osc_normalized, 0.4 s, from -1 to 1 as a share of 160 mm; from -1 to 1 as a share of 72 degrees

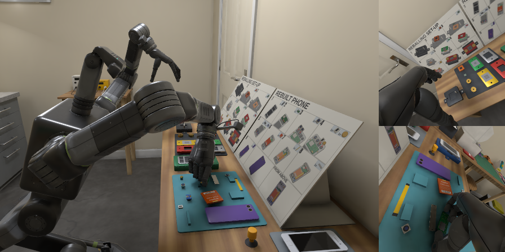R 529 -162 1, 0 0 -100, -35 -94 0, 29, tips 16 17 107, 16 77 107, 7 44 74, -10 40 66, -21 39 60. L 419 291 271, 0 0 -100, -100 0 0, 96, tips 15 12 123, 21 -106 124, 4 -106 125, -13 -107 122, -28 -104 102. Base. Camera 387 -841 419, 12 94 -31, 99 -13 0

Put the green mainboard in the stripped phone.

[0.000, 0.000, 0.000, 0.000, 0.000, 0.000, 0.81, 0.010, 0.034, -0.012, 0.007, -0.042, 0.001, 0.000, 0.000, -0.019, 0.000, 0.000, -0.020, -0.001, 0.000, -0.013, 0.000, 0.000, 0.000, 0.000, 0.000, 0.000, -1.00, 0.000, 0.000, 0.000, 0.000, 0.000, 0.000, 0.000, 0.000, 0.000, 0.000, 0.000, 0.000, 0.000, 0.000, 0.000, 0.000, 0.000, 0.000]
